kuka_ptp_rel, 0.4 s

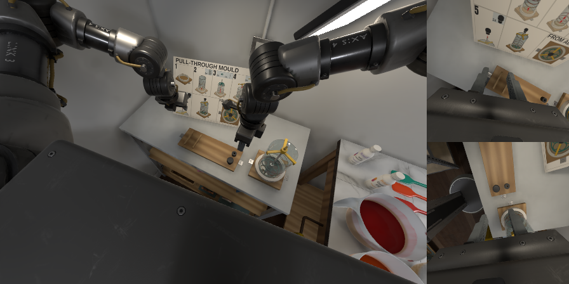R joints 110 -6 -112 107 -61 10 -62, 414 28 237, 2 1 -100, 100 -8 2, 45. L joints 106 47 -125 125 -62 -28 -7, 507 336 204, 41 7 -91, 18 -98 0, 40. Torso joints 885. Base. Head 21 59. Camera 113 26 705, 48 19 -86, 36 -93 0

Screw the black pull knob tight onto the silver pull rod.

R: PTP_REL {A1 -5.61, A2 -6.52, A3 -5.81, A4 -9.51, A5 3.57, A6 -0.87, A7 -18.57}
R: GRIP(48.4)
L: PTP_REL {A1 -0.13, A2 0.60, A3 -0.03, A4 -0.09, A5 0.29, A6 -0.11, A7 -0.76}
